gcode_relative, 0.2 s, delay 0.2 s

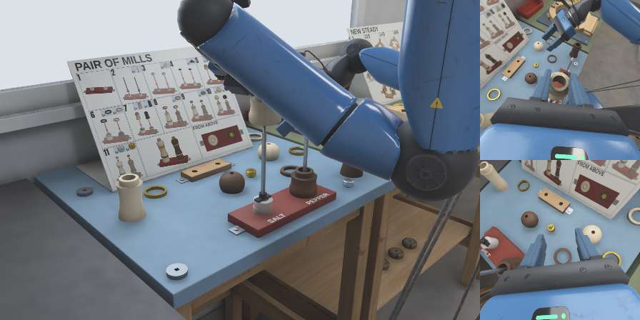R 529 -60 105, 49 51 -71, 72 -69 0, 57. L 392 141 247, 28 -77 -57, -94 -34 0, 35. Base. Camera -141 687 422, 68 -63 -38, -67 -74 0

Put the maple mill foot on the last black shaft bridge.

T2 G91 G1 X0.2 Y-0.2 Z-41.1 A0.0 B0.0 C0.0 S0.0
